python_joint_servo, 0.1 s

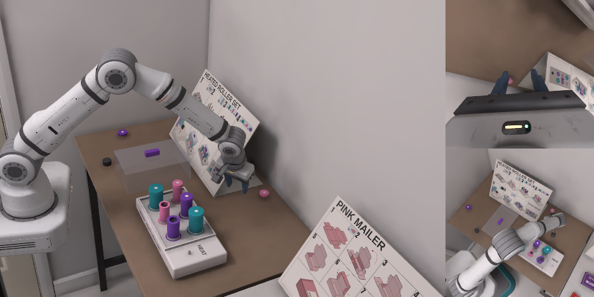R joints 8 40 90 25 43 -73, 693 -22 92, 19 26 -95, -74 67 3, 48. Torso joints 524. Base. Camera 349 -1252 1085, 19 81 -56, 98 -19 5
arm.servo_j([0.134, 0.706, 1.568, 0.428, 0.751, -1.266])
arm.gripper.move(0.048)
torso.move(0.524)
base.move(0.000, 0.000, 0.000)

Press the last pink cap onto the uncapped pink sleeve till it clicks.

arm.servo_j([0.113, 0.842, 1.376, 0.469, 0.808, -1.372])
